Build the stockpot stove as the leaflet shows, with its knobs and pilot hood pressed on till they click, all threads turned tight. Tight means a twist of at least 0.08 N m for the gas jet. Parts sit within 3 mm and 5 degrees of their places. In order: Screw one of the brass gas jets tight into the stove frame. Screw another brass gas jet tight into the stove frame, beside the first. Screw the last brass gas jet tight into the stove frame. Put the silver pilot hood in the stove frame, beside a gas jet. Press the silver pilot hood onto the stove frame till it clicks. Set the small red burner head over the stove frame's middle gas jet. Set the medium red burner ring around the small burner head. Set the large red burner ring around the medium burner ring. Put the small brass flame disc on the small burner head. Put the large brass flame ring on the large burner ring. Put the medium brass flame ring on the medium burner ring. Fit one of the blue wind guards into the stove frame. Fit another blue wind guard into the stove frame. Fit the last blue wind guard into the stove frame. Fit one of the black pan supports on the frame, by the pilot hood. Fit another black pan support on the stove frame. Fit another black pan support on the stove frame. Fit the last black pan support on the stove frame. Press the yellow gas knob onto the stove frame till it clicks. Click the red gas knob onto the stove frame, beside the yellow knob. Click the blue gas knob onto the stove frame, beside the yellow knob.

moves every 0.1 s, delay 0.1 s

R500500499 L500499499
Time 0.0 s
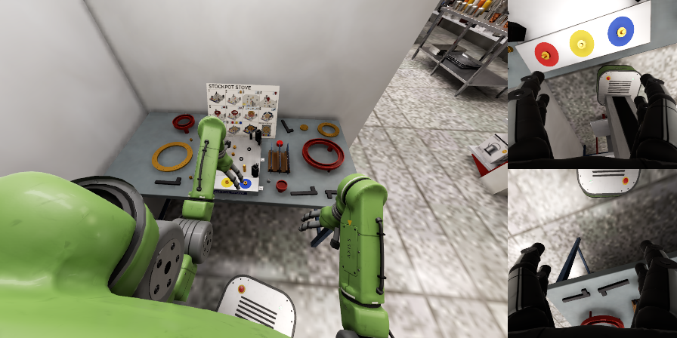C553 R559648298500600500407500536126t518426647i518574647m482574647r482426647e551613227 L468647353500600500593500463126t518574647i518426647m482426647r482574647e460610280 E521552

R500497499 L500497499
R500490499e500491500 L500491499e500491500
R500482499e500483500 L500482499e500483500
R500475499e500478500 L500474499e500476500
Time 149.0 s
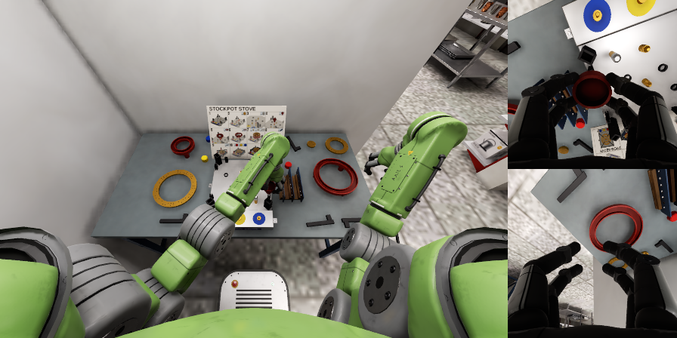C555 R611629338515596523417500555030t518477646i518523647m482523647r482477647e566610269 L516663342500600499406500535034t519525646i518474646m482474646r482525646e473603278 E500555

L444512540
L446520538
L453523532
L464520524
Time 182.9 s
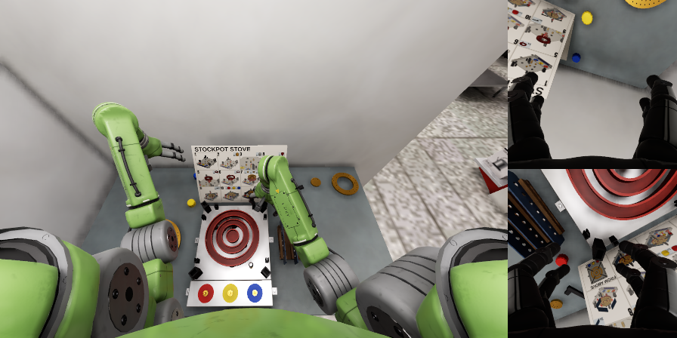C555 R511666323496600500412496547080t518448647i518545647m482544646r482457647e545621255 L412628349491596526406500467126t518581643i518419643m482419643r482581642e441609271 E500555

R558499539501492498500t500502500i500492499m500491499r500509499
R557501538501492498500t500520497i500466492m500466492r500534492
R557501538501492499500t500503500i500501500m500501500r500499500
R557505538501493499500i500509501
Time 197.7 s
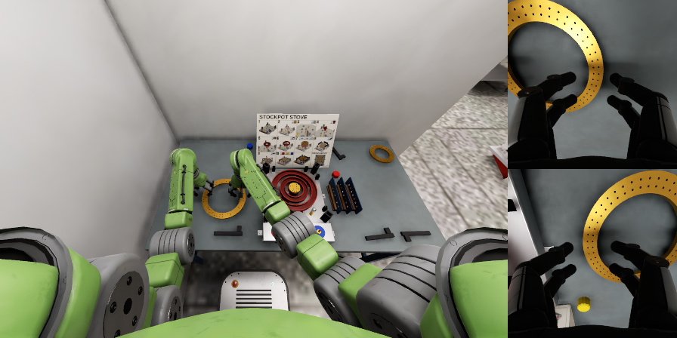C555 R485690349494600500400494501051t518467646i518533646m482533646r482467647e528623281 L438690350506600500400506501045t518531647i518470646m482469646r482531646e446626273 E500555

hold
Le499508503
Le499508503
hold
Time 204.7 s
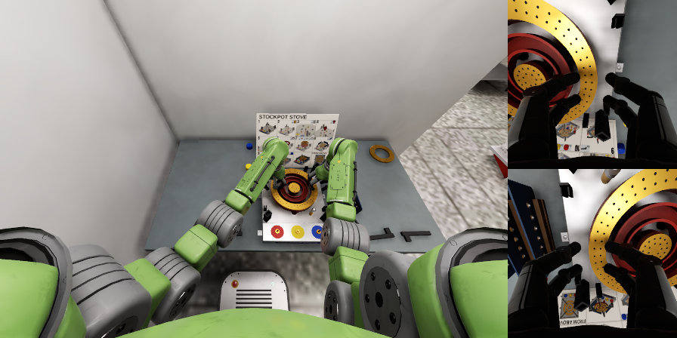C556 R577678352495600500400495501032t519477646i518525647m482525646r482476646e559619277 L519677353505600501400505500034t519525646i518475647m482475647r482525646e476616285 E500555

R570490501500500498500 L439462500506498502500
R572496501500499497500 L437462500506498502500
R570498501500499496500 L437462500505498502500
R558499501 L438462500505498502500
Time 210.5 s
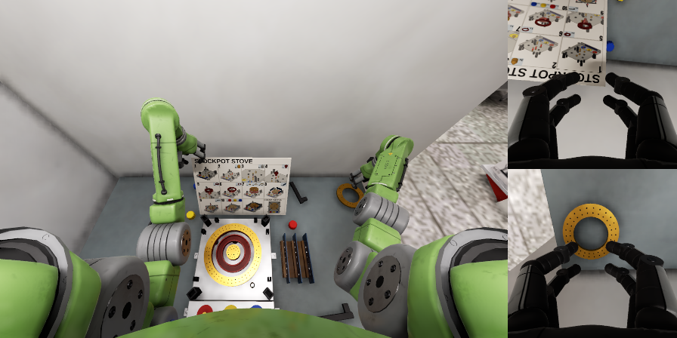C555 R625677354500600500400500500037t519473647i518527647m482526646r482474646e581611290 L442629354498596527400500493034t519525646i518475647m482475647r482525646e448610272 E500555

R502522499t500482500i500518500m500518500r500482500
R500507498t500482500i500519500m500518500r500482500
Rt500482500i500518500m500518500r500482500
Rt500483500i500518500m500518500r500482500
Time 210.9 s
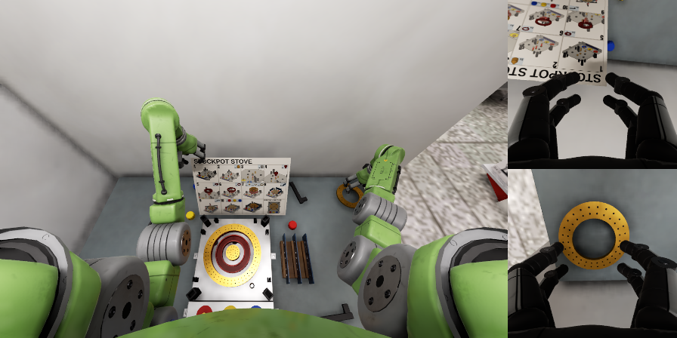C556 R626690353500600500400500500077t519453647i518546647m482546647r482454647e582613291 L441629354498596527400500493034t519525646i518475647m482475647r482525646e447610272 E500555

Rt500484500i500518500m500518500r500482500
Rt500487499i500514499m500514499r500486499
R500500500
Rr500497500
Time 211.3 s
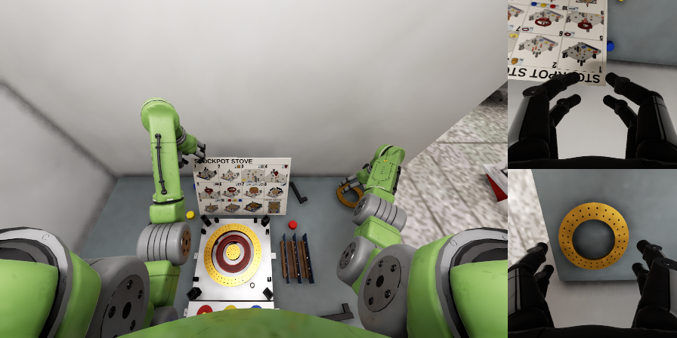C555 R626689354500600500400500500126t519429647i518572647m482571647r482429647e582613291 L442629354498596527400500493034t519525646i518475647m482475647r482525646e448610272 E500555

R500499499m500501500
hold
hold
hold
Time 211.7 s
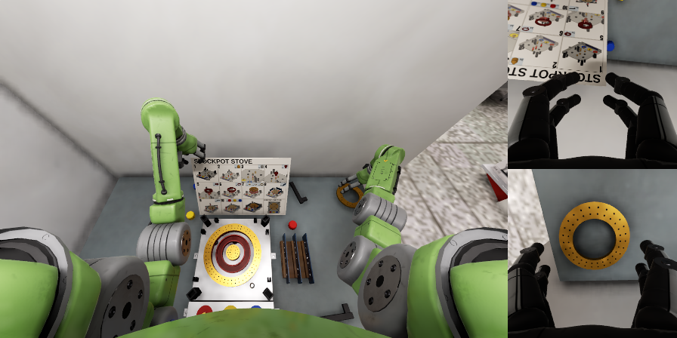C556 R626690353500600500400500500126t519426646i518574646m482574646r482425646e582613291 L442629354498596527400500493034t519525646i518475647m482475647r482525646e448610272 E500555

Rt500499499i500502499m500501499r500499499
Rt500491496i500509496m500509496r500491496
Rt500482489i500519490m500519490r500481489
Rt500478484i500524485m500524485r500476485
Rt500482485i500520486m500519486r500480486
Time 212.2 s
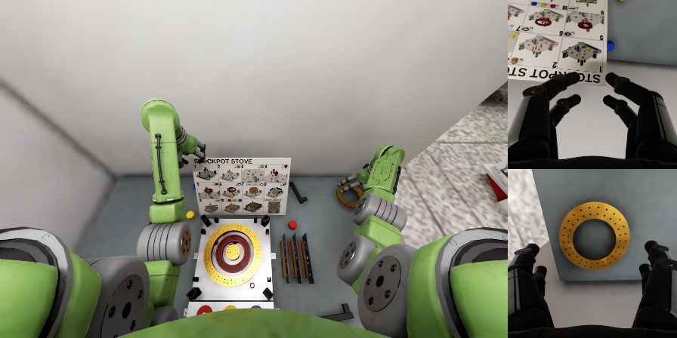C556 R626690354500600500400500500126t519417642i518582643m482583642r482417643e582613291 L442629354498596527400500493034t519525646i518475647m482475647r482525646e448610272 E500555

Rt500490491
hold
hold
Rm500502499
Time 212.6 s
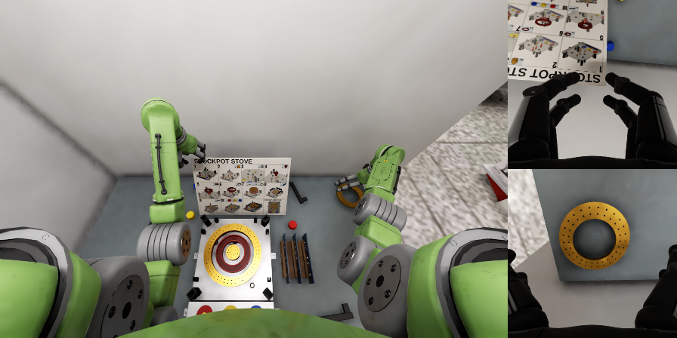C555 R626690354500600500400500500126t519399627i518602629m482601630r482398629e582613291 L442629354498596527400500493034t519525646i518475647m482475647r482525646e448610272 E500555

R499505498t500506505i500494504m500494504r500506504
R497515496t500511509i500488507m500487508r500513507
R496523495t500511509i500488507r500512507
R497528496t500506505i500489507m500490506r500510506
R498526497t500505504i500496503m500496503r500504503
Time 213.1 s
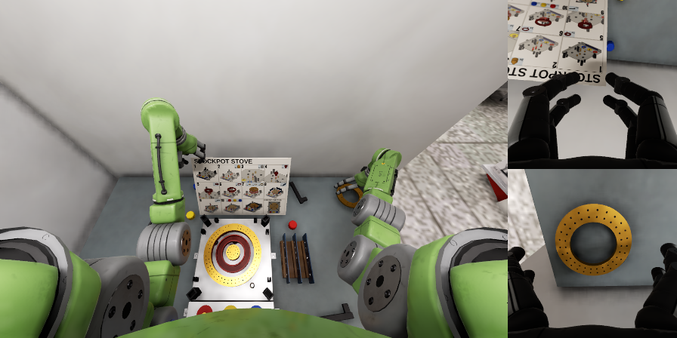C555 R625695353500600500400500500126t519408635i518592635m482591636r482409636e582615291 L442629354498596527400500493034t519525646i518475647m482475647r482525646e448610272 E500555

R498520498t500501500i500499501m500499501r500502501
R499512498t500509505i500487506m500487506r500514506
Rt500502501i500498501m500498501r500502501
Rt500507503i500488505m500488505r500511505
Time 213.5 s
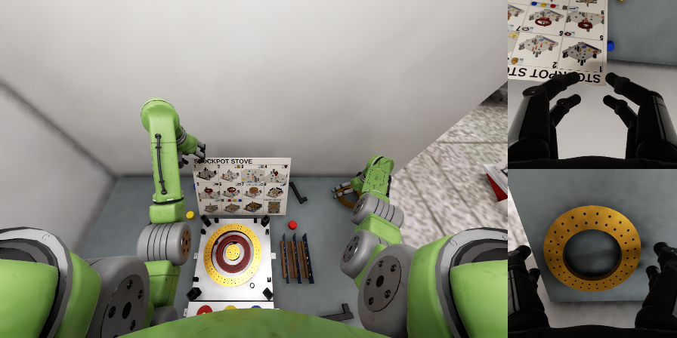C556 R625704352500600500400500500126t519413638i518586639m482585640r482415639e583616292 L442629354498596527400500493034t519525646i518475647m482475647r482525646e448610272 E500555

R499498499t500517506i500472508m500472508r500527508
Rt500501501i500497501m500498501r500502501
Rt500493498i500494502m500495502r500505502
Rt500495499i500488503m500488503r500514504
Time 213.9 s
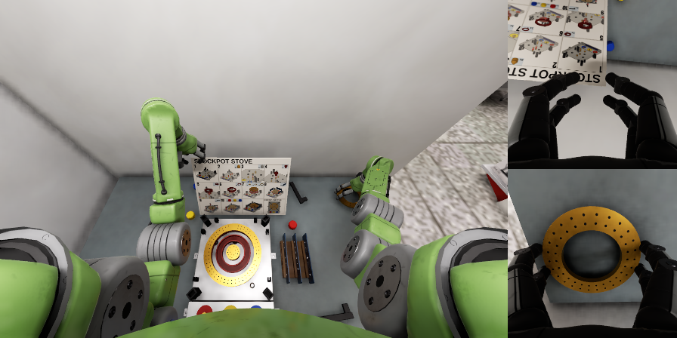C555 R625704352500600500400500500126t519426644i518571645m482571645r482427645e583617292 L442629354498596527400500493034t519525646i518475647m482475647r482525646e448610272 E500555

Rt500516506i500463505m500463505r500538506
Rt500533509i500443500m500443500r500558501
Rt500534507i500438496m500438496r500566498
Rt500531505i500439495r500568497
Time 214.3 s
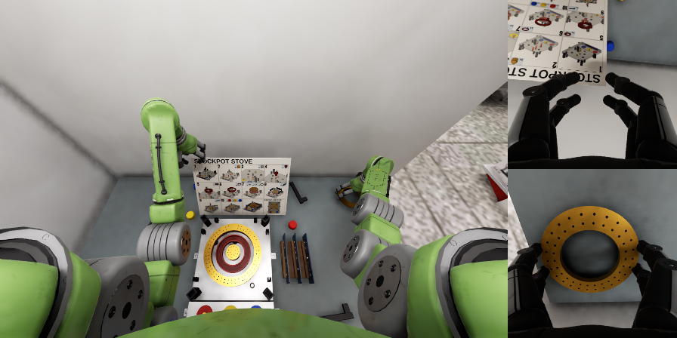C555 R625704352500600500400500500125t519426645i518566647m482567647r482426645e583617292 L442629354498596527400500493034t519525646i518475647m482475647r482525646e448610272 E500555

R499495499r500567498
R499486499
R500473500
R500460500
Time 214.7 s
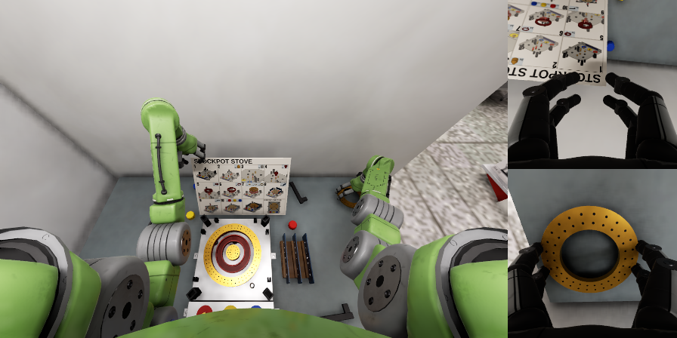C556 R625704352500600500400500500124t519426645i518566647m482566647r482426645e582617291 L441629354498596527400500493034t519525646i518475647m482475647r482525646e448610272 E500555

R499449499
R498443499
R499447499
R499459499e501483502 Le500501502
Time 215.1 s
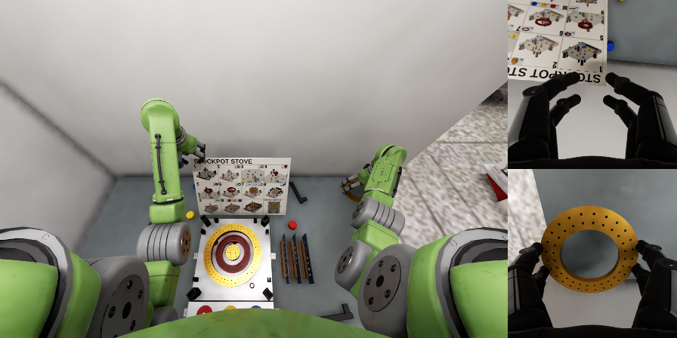C556 R625685352500600501400500500124t519426645i518566647m482566647r482426645e580614288 L441629354498596527400500493034t519525646i518475647m482475647r482525646e447610272 E500555

R500474500
R499487500
R499496499
hold
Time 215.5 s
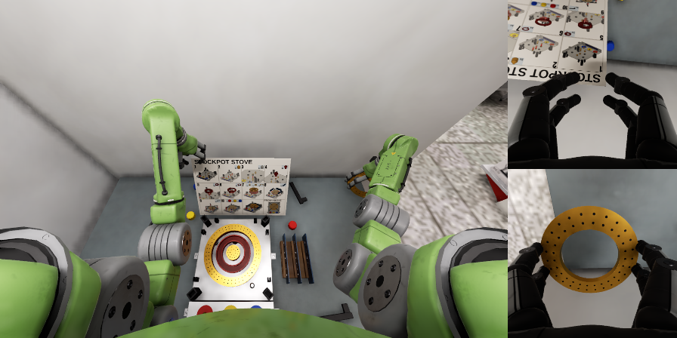C556 R625674352500600500400500500124t519426645i518566647m482566647r482426645e580611288 L442630354498596527400500493034t519525646i518475647m482475647r482525646e448611272 E500555

hold
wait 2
R498497498
hold
hold
